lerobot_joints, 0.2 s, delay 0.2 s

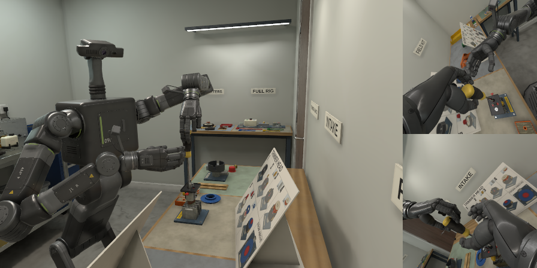R joints 18 44 -28 135 47 -28 96, 382 -36 1180, 3 100 -2, 100 -3 1, 60, tips 15 9 124, 21 85 126, 4 84 125, -12 85 121, -28 87 109. L joints 116 40 -96 112 107 -57 9, 395 38 1206, 0 1 -100, -43 90 1, 39, tips 15 -20 124, 24 -74 126, 7 -74 126, -10 -39 64, -22 -40 58. Torso joints 382. Base. Camera 928 -793 1420, -48 85 -20, 87 49 -3
{"right_j1.pos": 18.3, "right_j2.pos": 44.1, "right_j3.pos": -28.0, "right_j4.pos": 135.1, "right_j5.pos": 47.1, "right_j6.pos": -28.2, "right_j7.pos": 96.3, "right_grip.pos": 63, "right_thumb_x.pos": 15.0, "right_thumb_y.pos": 8.9, "right_thumb_z.pos": 124.2, "right_index_x.pos": 21.0, "right_index_y.pos": 84.8, "right_index_z.pos": 125.7, "right_middle_x.pos": 3.7, "right_middle_y.pos": 83.8, "right_middle_z.pos": 125.1, "right_ring_x.pos": -12.3, "right_ring_y.pos": 84.8, "right_ring_z.pos": 121.5, "right_little_x.pos": -27.9, "right_little_y.pos": 86.7, "right_little_z.pos": 109.0, "left_j1.pos": 116.0, "left_j2.pos": 39.8, "left_j3.pos": -95.6, "left_j4.pos": 111.5, "left_j5.pos": 107.5, "left_j6.pos": -56.8, "left_j7.pos": 8.5, "left_grip.pos": 40, "left_thumb_x.pos": 15.0, "left_thumb_y.pos": -19.9, "left_thumb_z.pos": 124.2, "left_index_x.pos": 23.9, "left_index_y.pos": -73.7, "left_index_z.pos": 125.5, "left_middle_x.pos": 6.6, "left_middle_y.pos": -73.6, "left_middle_z.pos": 125.8, "left_ring_x.pos": -10.1, "left_ring_y.pos": -39.1, "left_ring_z.pos": 63.8, "left_little_x.pos": -21.7, "left_little_y.pos": -39.9, "left_little_z.pos": 57.6, "t1.pos": 382.4, "forward.pos": 0.0, "left.pos": 0.0, "turn_left.pos": 0.0}

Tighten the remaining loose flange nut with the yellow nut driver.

{"right_j1.pos": 18.4, "right_j2.pos": 44.1, "right_j3.pos": -27.9, "right_j4.pos": 135.2, "right_j5.pos": 47.1, "right_j6.pos": -28.3, "right_j7.pos": 96.4, "right_grip.pos": 63, "right_thumb_x.pos": 15.0, "right_thumb_y.pos": 8.8, "right_thumb_z.pos": 124.2, "right_index_x.pos": 21.0, "right_index_y.pos": 84.9, "right_index_z.pos": 125.7, "right_middle_x.pos": 3.8, "right_middle_y.pos": 84.6, "right_middle_z.pos": 125.0, "right_ring_x.pos": -12.3, "right_ring_y.pos": 85.0, "right_ring_z.pos": 121.5, "right_little_x.pos": -28.3, "right_little_y.pos": 86.7, "right_little_z.pos": 109.0, "left_j1.pos": 129.9, "left_j2.pos": 31.4, "left_j3.pos": -105.7, "left_j4.pos": 120.3, "left_j5.pos": 86.6, "left_j6.pos": -65.9, "left_j7.pos": 74.1, "left_grip.pos": 40, "left_thumb_x.pos": 15.0, "left_thumb_y.pos": -20.0, "left_thumb_z.pos": 124.2, "left_index_x.pos": 23.8, "left_index_y.pos": -74.2, "left_index_z.pos": 125.5, "left_middle_x.pos": 6.6, "left_middle_y.pos": -73.7, "left_middle_z.pos": 125.8, "left_ring_x.pos": -10.0, "left_ring_y.pos": -40.1, "left_ring_z.pos": 65.5, "left_little_x.pos": -21.4, "left_little_y.pos": -39.6, "left_little_z.pos": 58.7, "t1.pos": 381.9, "forward.pos": 0.0, "left.pos": -0.1, "turn_left.pos": 0.0}
